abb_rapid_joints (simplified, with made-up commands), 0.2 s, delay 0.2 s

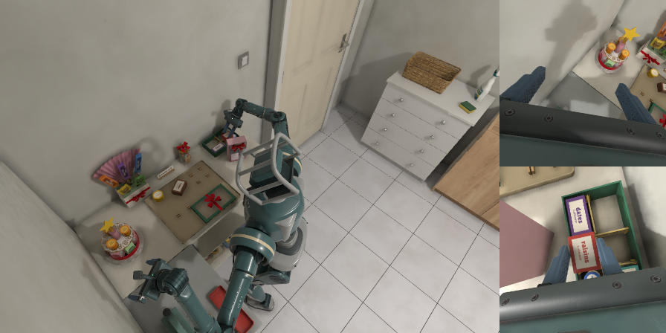R joints 77 73 -92 52 -47 76 -95, 476 -535 103, 26 53 -80, 90 -44 0, 42. L joints -14 79 72 116 -92 101 18, 354 481 435, 74 3 -67, 5 -100 0, 110. Torso joints 388. Base. Camera -77 654 1494, 19 -57 -80, -94 -34 2
T_ROB_R: MoveAbsJ [77.1,73.1,-91.7,52.2,-46.7,76.5,-94.6], v10, fine, tool0;
T_ROB_R: g_MoveTo 42.0;
T_ROB_L: MoveAbsJ [-14.1,79.4,71.5,116.1,-92.4,101.1,17.9], v10, fine, tool0;
T_ROB_L: g_MoveTo 110.0;
Set_torso [387.9];
Set_base [0.0,0.0,0.0];

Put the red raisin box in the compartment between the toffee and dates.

T_ROB_R: MoveAbsJ [76.0,72.5,-91.8,51.5,-46.2,76.0,-95.6], v30, fine, tool0;
T_ROB_R: g_MoveTo 40.0;
Set_base [-0.1,-0.2,0.0];
